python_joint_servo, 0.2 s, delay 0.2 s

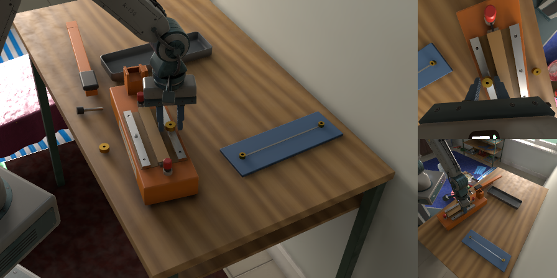R joints 17 24 -13 116 7 40 107, 451 -224 87, 1 -1 -100, -62 78 -1, 31. Torso joints 451. Base. Camera -327 -757 909, 64 36 -68, 52 -86 4
arm.servo_j([0.304, 0.424, -0.230, 2.024, 0.128, 0.691, 1.860])
arm.gripper.move(0.031)
torso.move(0.451)
base.move(0.000, 0.000, 0.000)

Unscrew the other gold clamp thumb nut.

arm.servo_j([0.186, 0.443, -0.376, 2.020, 0.226, 0.708, 2.337])
arm.gripper.move(0.002)
